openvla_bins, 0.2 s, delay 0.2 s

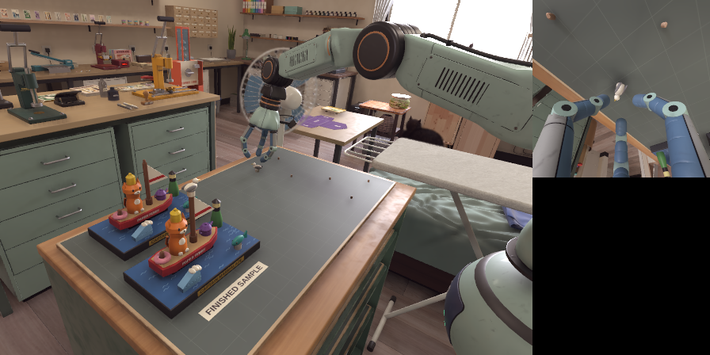R -29 -72 965, -25 90 36, -19 32 -93, 38, tips 0 -27 146, 23 14 147, -23 13 147. Base. Camera 433, 6 -90 -44

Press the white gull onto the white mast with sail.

128 128 128 128 128 128 68 128 128 128 128 128 128 128 128 128 128 128 128
